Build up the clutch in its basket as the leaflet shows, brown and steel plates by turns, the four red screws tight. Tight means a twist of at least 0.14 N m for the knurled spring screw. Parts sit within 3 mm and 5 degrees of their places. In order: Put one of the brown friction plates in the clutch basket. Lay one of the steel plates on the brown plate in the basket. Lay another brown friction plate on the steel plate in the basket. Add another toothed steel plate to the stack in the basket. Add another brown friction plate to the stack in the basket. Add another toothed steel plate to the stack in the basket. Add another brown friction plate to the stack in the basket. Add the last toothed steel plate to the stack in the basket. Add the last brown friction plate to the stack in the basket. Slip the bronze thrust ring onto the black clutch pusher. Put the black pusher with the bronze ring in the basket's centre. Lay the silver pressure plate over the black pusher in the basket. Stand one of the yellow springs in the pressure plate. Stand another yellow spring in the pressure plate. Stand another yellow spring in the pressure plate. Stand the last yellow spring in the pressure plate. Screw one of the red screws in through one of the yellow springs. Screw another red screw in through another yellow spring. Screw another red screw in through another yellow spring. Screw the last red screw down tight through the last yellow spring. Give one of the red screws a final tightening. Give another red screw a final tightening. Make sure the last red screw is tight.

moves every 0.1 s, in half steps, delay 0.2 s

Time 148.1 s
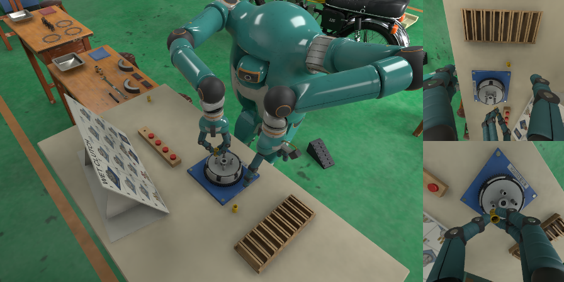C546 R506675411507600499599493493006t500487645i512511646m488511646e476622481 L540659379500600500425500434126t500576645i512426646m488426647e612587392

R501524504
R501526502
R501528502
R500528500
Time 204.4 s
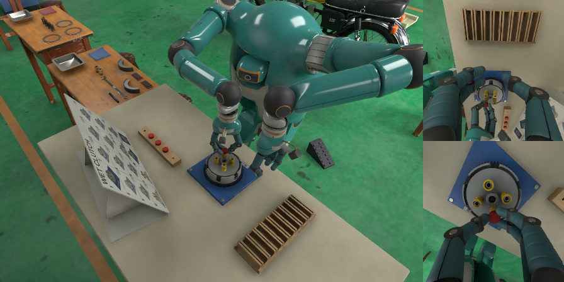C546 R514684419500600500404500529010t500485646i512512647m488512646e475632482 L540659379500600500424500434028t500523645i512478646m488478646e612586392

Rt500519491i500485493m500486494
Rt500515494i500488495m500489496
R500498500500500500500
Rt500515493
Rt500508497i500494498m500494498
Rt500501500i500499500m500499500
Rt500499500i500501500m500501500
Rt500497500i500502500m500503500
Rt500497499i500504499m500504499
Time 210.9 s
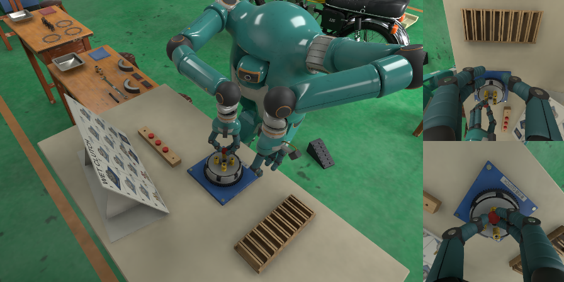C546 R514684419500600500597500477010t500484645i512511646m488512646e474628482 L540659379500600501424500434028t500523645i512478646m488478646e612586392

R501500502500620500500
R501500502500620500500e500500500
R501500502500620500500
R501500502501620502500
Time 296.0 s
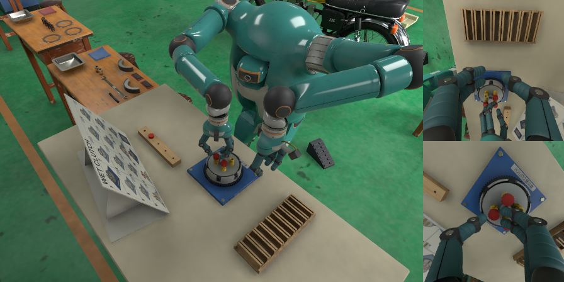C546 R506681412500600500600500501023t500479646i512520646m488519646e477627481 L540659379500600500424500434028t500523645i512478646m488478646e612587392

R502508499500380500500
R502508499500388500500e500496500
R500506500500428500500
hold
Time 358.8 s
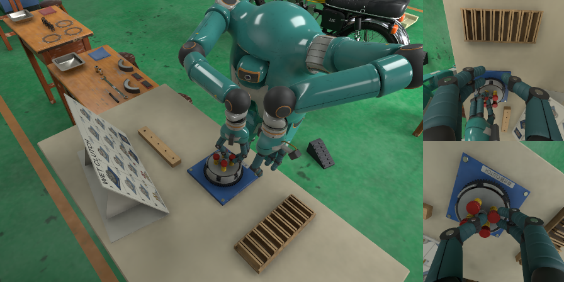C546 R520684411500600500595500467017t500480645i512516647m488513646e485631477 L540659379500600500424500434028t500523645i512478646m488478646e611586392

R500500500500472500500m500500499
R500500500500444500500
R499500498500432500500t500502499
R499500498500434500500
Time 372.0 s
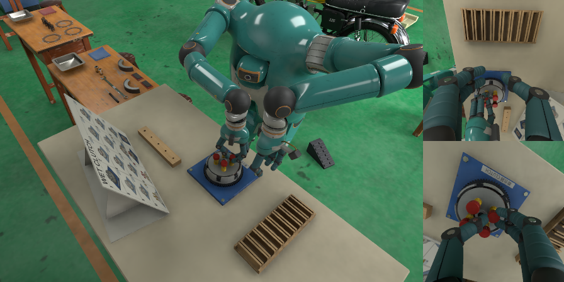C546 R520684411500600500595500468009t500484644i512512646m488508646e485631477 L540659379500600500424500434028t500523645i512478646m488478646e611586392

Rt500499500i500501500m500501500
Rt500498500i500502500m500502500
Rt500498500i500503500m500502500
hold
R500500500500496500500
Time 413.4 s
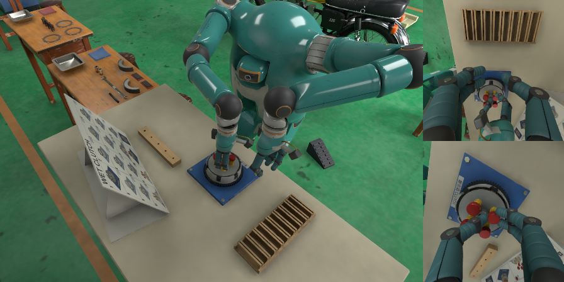C546 R513684405500600500467500405014t500482645i512512646m488514646e489632476 L540659379500600500424500434028t500523645i512478646m488478646e612586392

R498500501500456500500i500500499
R500500500500438500500
R500500500502430499500
R500500500502444499500i500498499
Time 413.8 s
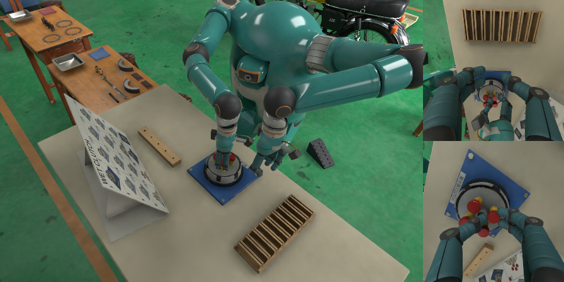C546 R513684405500600500481500402016t500482644i512514646m488515646e488632476 L540659379500600500424500434028t500523645i512478646m488478646e612586392

R500500500500472500500
Ri500497500
hold
hold
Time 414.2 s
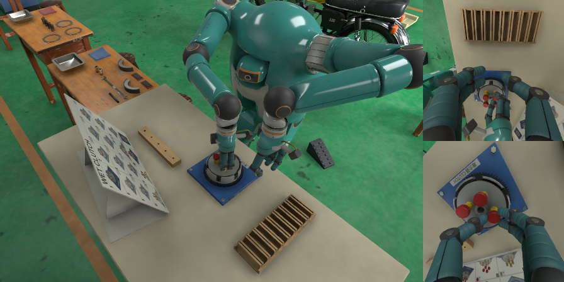C546 R513684405500600500519500402016t500482644i512515645m488515646e489632476 L540659379500600500424500434028t500523645i512478646m488478646e612586392

Rt500503501i500502501m500497501
Rt500498501i500503501
Rm500496501
Rt500504499i500496499m500497499
Rt500516494i500488496m500489495
R500500500t500526488i500480492m500482491
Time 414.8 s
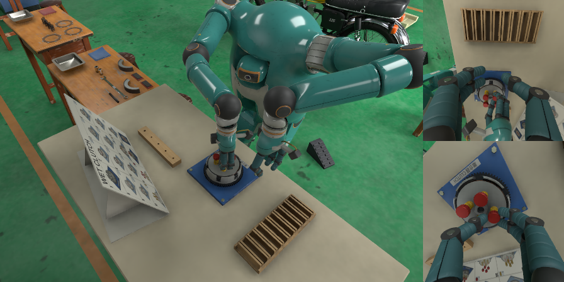C546 R513684405500600500519500402017t500481645i512516647m488513647e489632476 L540659379500600500424500434028t500523645i512478646m488478646e612586392

Rt500522490i500483493
Rt500520491m500485494
R502498499500510500500t500519491
R502498499500530500500
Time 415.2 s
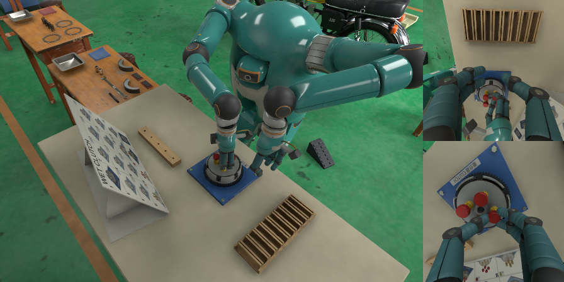C546 R513684405500600500519500402010t500485645i512513646m488511646e488632476 L540659379500600500424500434028t500523645i512478646m488478646e611586392

R502500499500544500500e499494498
R502500499500548500500t500522489i500482492m500484492
R502500499500548500500t500525487i500481491m500482491
R500500500500548500500t500528485i500480490m500479489
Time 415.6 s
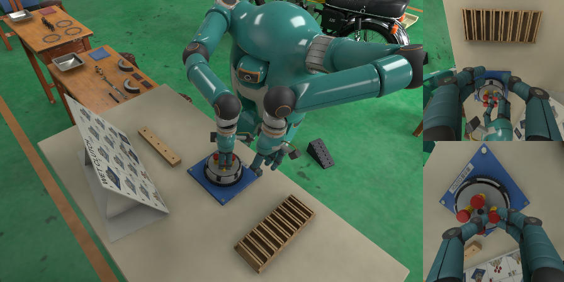C546 R513685405500600500497500400010t500485645i512512646m488511646e488631476 L540659379500600500424500434028t500523645i512478646m488478646e612586392

R500500500498538501500m500478489
Ri500482491
R497500500500506500500m500476488
hold
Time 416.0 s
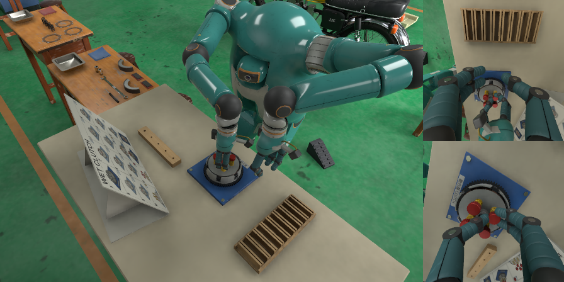C546 R513685405500600499469500405009t500485645i512510645m488513646e488632476 L540659379500600500424500434028t500523645i512478646m488478646e612587392

hold
Rt500515494i500491496m500487495
Rt500501500i500499500m500499500
Rt500498500i500502500m500501500
Rt500497500i500503500m500502500
Ri500503500m500502500
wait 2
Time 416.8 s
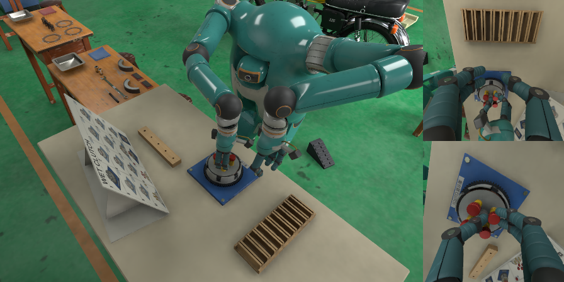C546 R513684405500600500468500405014t500482645i512512646m488515647e488632476 L540659379500600500424500434028t500523645i512478646m488478646e612587392

hold
R500490500i500500499
R500472500
R500468500500476500500
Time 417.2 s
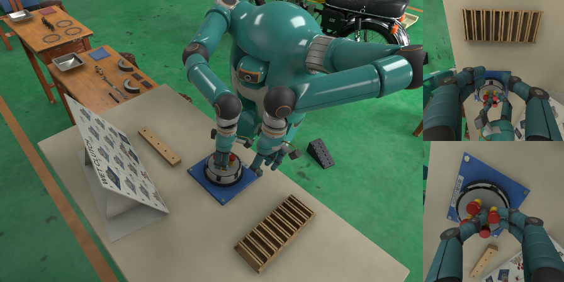C546 R513684405500600500467500405017t500481645i512514646m488516647e488632476 L540659379500600500424500434028t500523645i512478646m488478646e612587392

R501480502500434500500t500501500i500502500m500502500
R499494506502402499500t500501500i500503501
R499498508502390499500t500499500i500504501
R501500512500390500500i500503501e485494506
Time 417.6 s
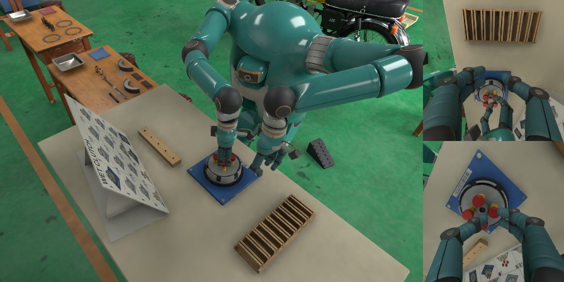C546 R513679406500600500498500400017t500482645i512515645m488517647e488629476 L540659379500600500424500434028t500523645i512478646m488478646e612587392

R504500515500390500500m500501500e483492508
R503498518500390500500
R502498519502390499500
R502500519502390499500
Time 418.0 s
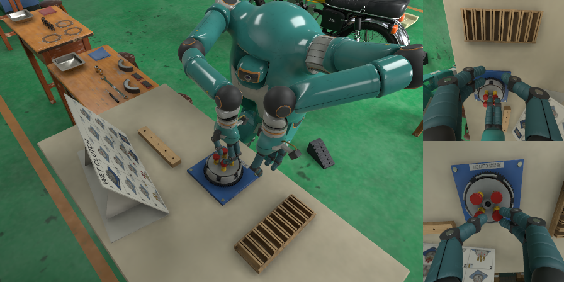C546 R513679408500600500572500430020t500481645i512518646m488518647e485628477 L540659379500600500424500434028t500523645i512478646m488478646e612586392

R502500519502390499500
R503500520500390500500
R500500520500390500500e480494510
R500502520500390500500e482492509
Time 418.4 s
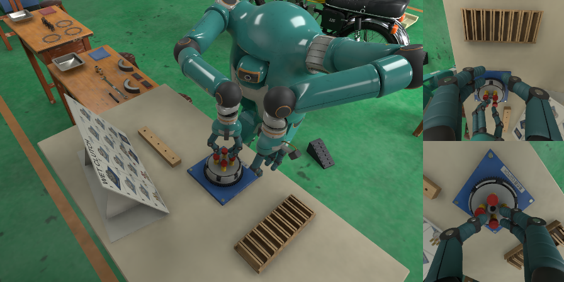C546 R514679412500600500600500504020t500480645i512518646m488519647e481629479 L540659379500600500424500434028t500523645i512478646m488478646e612586392

R500500517502390499500
R504502515502390499500
R502502513500390500500
R500502510500390500500
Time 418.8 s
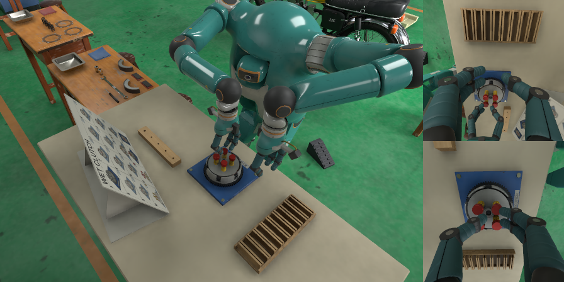C546 R514679416500600500566500576021t500480645i512518646m488519647e477628481 L540659379500600500424500434028t500523645i512478646m488478646e612586392

R500502507500390500500
R501506504502414499500
R501514502502456499500
R500518500500488500500
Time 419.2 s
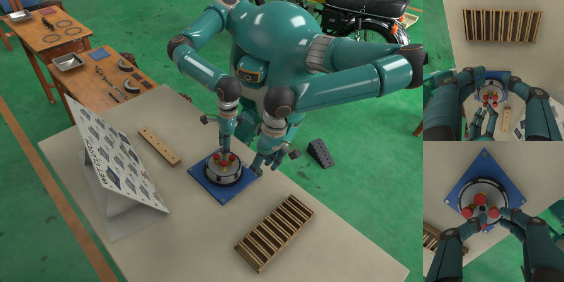C546 R514680418500600500492500600021t500480645i512518646m488519647e475628482 L540659379500600500424500434028t500523645i512478646m488478646e612586392

R500518500
R500514500
R500510500
hold
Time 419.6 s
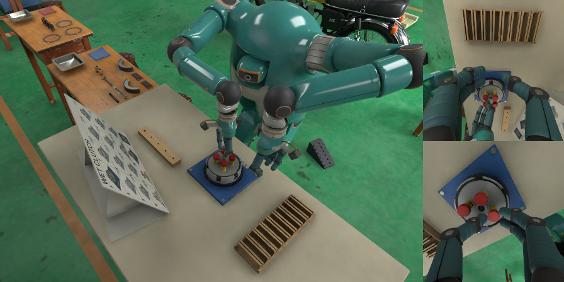C546 R514683419500600500481500598021t500480645i512518646m488519647e475630482 L540659379500600500424500434028t500523645i512478646m488478646e612586392

R500502500
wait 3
Rt500504501i500496501m500494500
R502500499
Rt500504500i500495500
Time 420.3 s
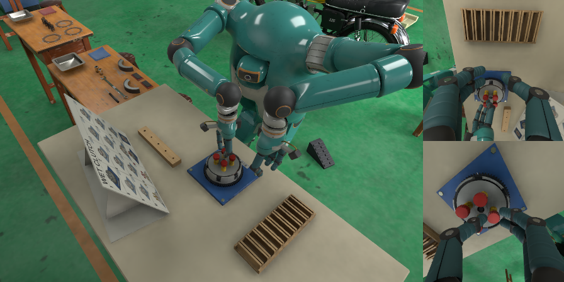C546 R514684419500600500481500598020t500480645i512518646m488518647e475630482 L540659379500600500424500434028t500523645i512478646m488478646e612586392

Rt500499500i500494500m500494500
R501500502i500499499m500497499
Rt500513495i500491496m500491496
Rt500525488i500483492m500485492
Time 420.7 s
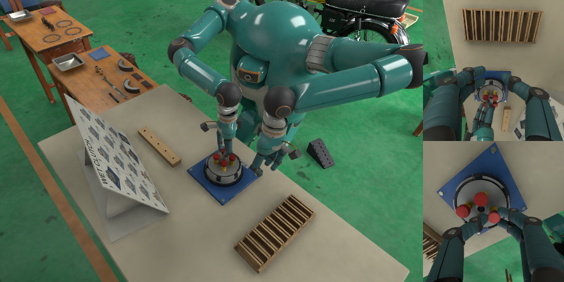C546 R514684418500600500481500598014t500482646i512514648m488513647e475630482 L540659379500600500424500434028t500523645i512478646m488478646e612586392

Rt500532482i500477489m500479489
R500498500500510500500t500530483i500477489
R500498500500528500500m500481491e499494498
R498498501500542500500i500476489
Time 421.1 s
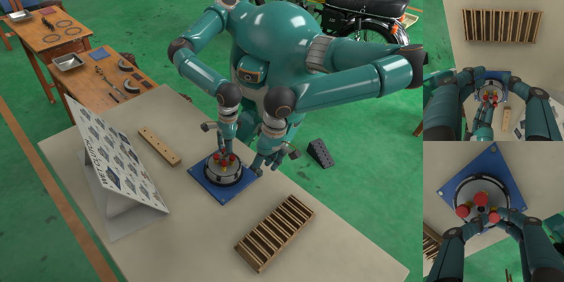C546 R514684418500600500482500598009t500485645i512513646m488510645e475631482 L540659379500600500424500434028t500523645i512478646m488478646e612586392

R498498501500548500500
R498498501500548500500
R498498501500548500500
R501500502500540500500
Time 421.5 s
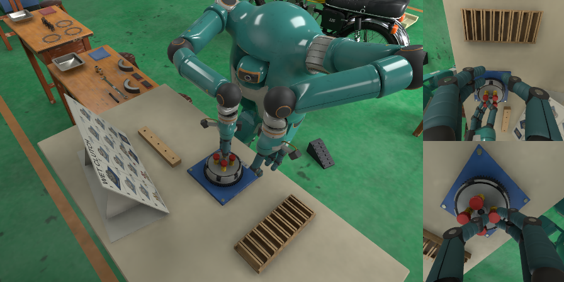C546 R514684418500600500511500599009t500485645i512513646m488510646e475630482 L540659379500600500424500434028t500523645i512478646m488478646e612587392

Ri500479490m500479490
hold
hold
Rt500515493i500490495m500489495
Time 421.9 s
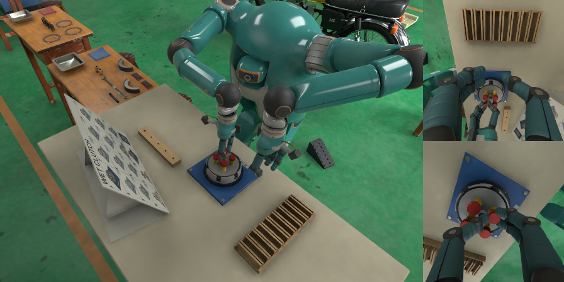C546 R514684418500600500532500595010t500485645i512511646m488512646e475631482 L540659379500600500424500434028t500523645i512478646m488478646e612587392

Rt500499500i500499500m500499500
Rt500499500i500501500m500501500
Rt500498500i500503500m500502500
Rt500498500i500504500m500503500
hold
R500500500i500502500
hold
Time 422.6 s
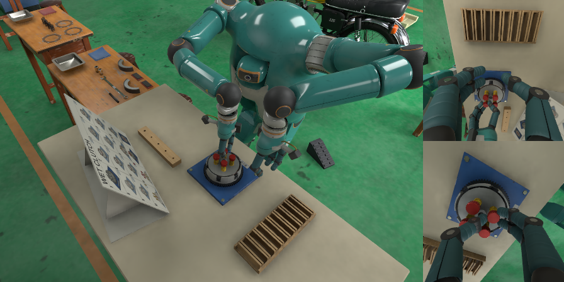C546 R514684418500600500532500595016t500481645i512515646m488515646e475631482 L540659379500600500424500434028t500523645i512478646m488478646e612587392

R500500500500486500500
R500500500500458500500
R500498500500436500500i500501500m500502500
R500498500500430500500t500501500i500502500
R500500500500444500500t500501500m500502500
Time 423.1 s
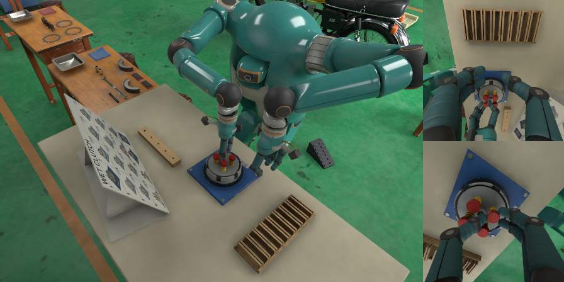C546 R514684418500600500519500598018t500481645i512516646m488516646e475631482 L540659379500600500424500434028t500523645i512478646m488478646e612587392

R500500500t500499500
R500500500500494500500t500499500m500501500
hold
hold
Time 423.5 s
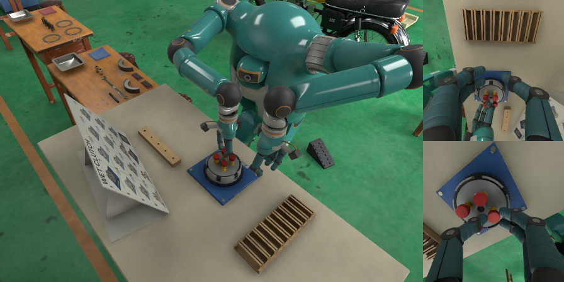C546 R514684418500600500481500598019t500481645i512518647m488518646e475630482 L540659379500600500424500434028t500523645i512478646m488478646e612587392

Rt500504500i500496500m500496500
Rt500505500i500495500m500495500
hold
Rt500499500i500495500m500495500
Ri500500499m500495500
Rm500495500
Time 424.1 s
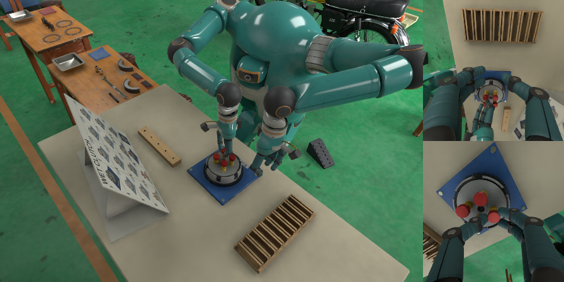C546 R514684418500600500481500598015t500483646i512515647m488514647e475630482 L540659379500600500424500434028t500523645i512478646m488478646e612587392

Rt500502499i500498499m500500499
Rt500513495i500490497m500492496
Rt500520491i500484494m500486493
Rt500522490i500482493m500484493
R500498500500502500500
R500498500500518500500i500482492m500485493
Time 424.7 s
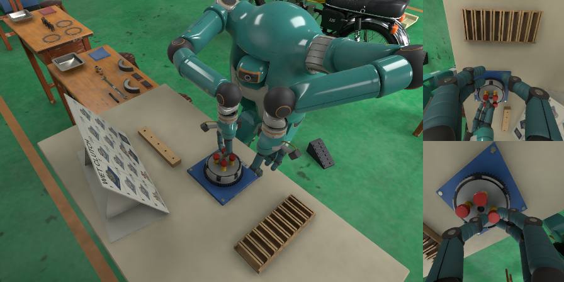C546 R514684418500600500481500598010t500484645i512513646m488510646e475631482 L540659379500600500424500434028t500523645i512478646m488478646e612587392

R497498500500536500500t500521490m500485493e498494501
R497500500500546500500t500522490i500481492
R497500500498548501500t500524487i500479490m500483492
R498500501498550501500t500527485i500477489m500481490
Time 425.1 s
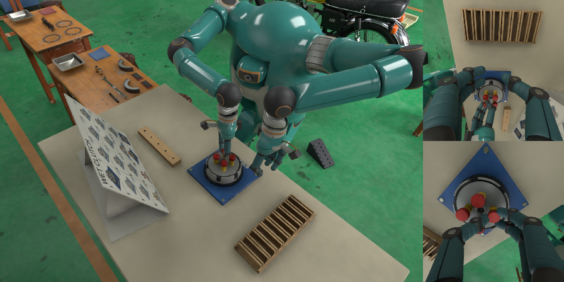C546 R514684418500600500498500600009t500485645i512513646m488509645e475630482 L540659379500600500424500434028t500523645i512478646m488478646e612587392

R498500501500546500500m500480490
R500500500500528500500
R500500500500512500500i500480490
hold
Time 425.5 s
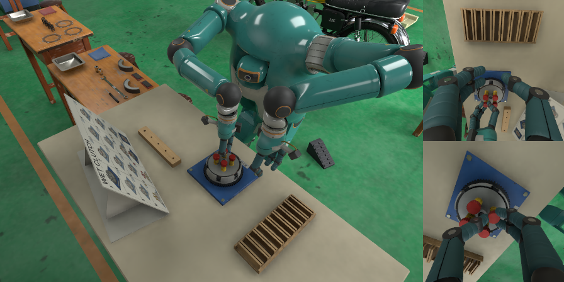C546 R514684418500600500530500595009t500485645i512511646m488510646e475631482 L540659379500600500424500434028t500523645i512478646m488478646e612586392

hold
Rt500515494i500489496m500488496
Rt500499500i500499500m500499500
Rt500498500i500501500m500501500
Rt500498500i500503500m500502500
Rt500497500i500504500m500503500
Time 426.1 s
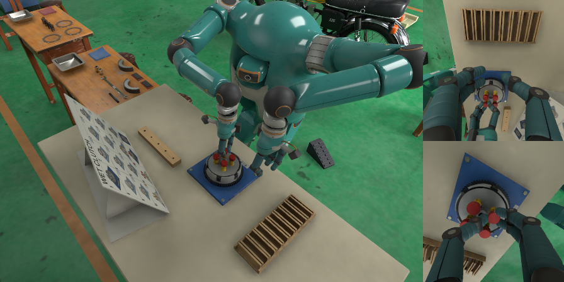C546 R514684418500600500532500595011t500483645i512511646m488512647e475631482 L540659379500600500424500434028t500523645i512478646m488478646e612586392

Rt500493500i500511500m500510500
Rt500483500i500521500m500521500
Rt500477500i500527500m500525500
Rt500481500i500522500m500522500
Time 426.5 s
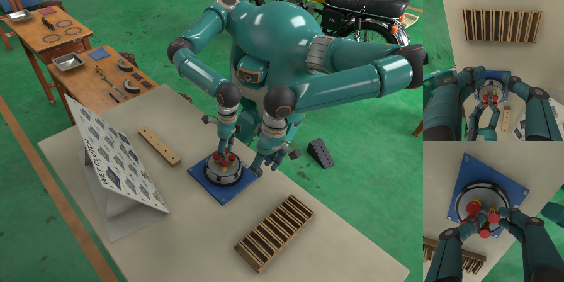C546 R514684418500600500533500594023t500478645i512518646m488518647e475631482 L540659379500600500424500434028t500523645i512478646m488478646e612586392

Ri500513500m500513500
Rt500492500i500505500
Rt500492500
Rt500491500
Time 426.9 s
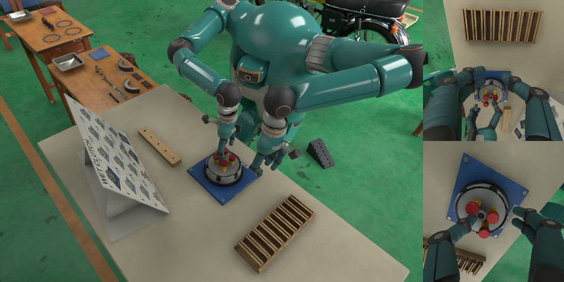C546 R514684419500600500533500594063t500461645i512542647m488542647e475631482 L540659379500600500424500434028t500523645i512478646m488478646e612586392

Rt500490500
Rt500489500
Rt500489500
Rt500488500
Rt500488500
R501492494t500487500
R501480494t500486500
R501462494
R504444495
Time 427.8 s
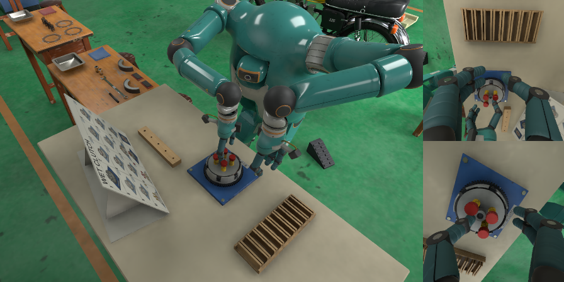C546 R514684419500600500533500594067t500458645i512543647m488543647e475631482 L540659379500600500424500434028t500523645i512478646m488478646e612586392

R509432508t500497500
R513422528t500507500
R521420544t500509500e483452510
R529426556t500508500e481438514
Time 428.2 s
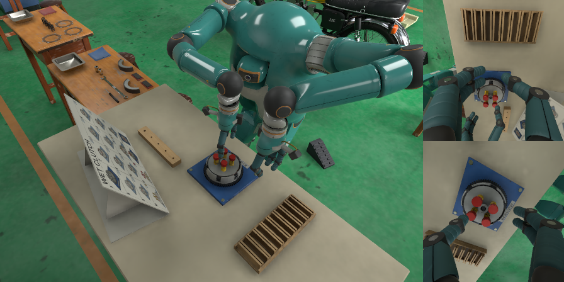C546 R515673419500600500533500594079t500446645i512543647m488543647e475625482 L540659379500600500425500434028t500523645i512478646m488478646e612586392

R529442556e484446515
R524456545e490458513
R514474529e494470509
R507488512
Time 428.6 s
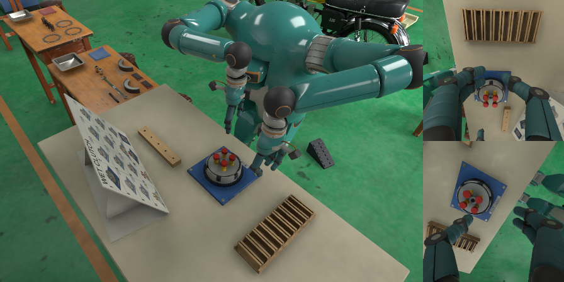C546 R520658430500600499533501594070t500455645i512543647m488543647e471614485 L540659379500600500424500434028t500523645i512478646m488478646e612587392

hold
hold
hold
hold
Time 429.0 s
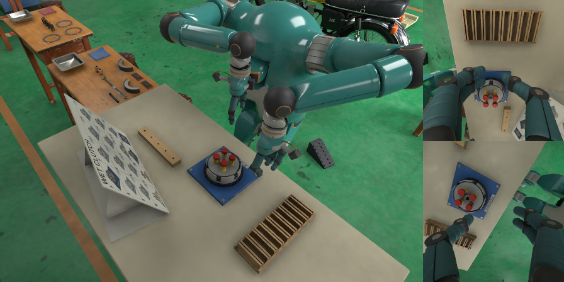C546 R522655434500600500533500594070t500456645i512543647m488543647e470610486 L540659379500600500424500434028t500523645i512478646m488478646e612586392

hold
hold
hold
hold
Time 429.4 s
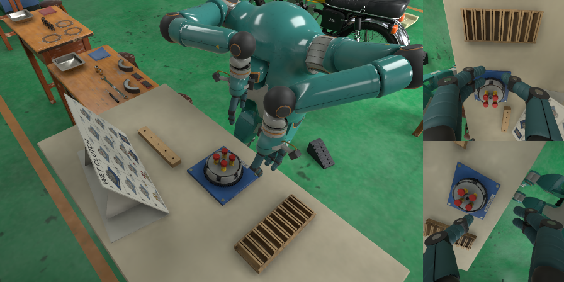C546 R522654434500600500533500594070t500456645i512543647m488543647e470610486 L540659379500600500424500434028t500523645i512478646m488478646e612586392

hold
hold
hold
hold
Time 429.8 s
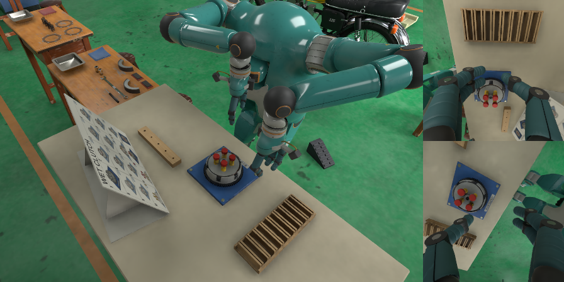C546 R522655434500600500533500594070t500456645i512543647m488543647e470610486 L540659379500600500424500434028t500523645i512478646m488478646e612586392

done
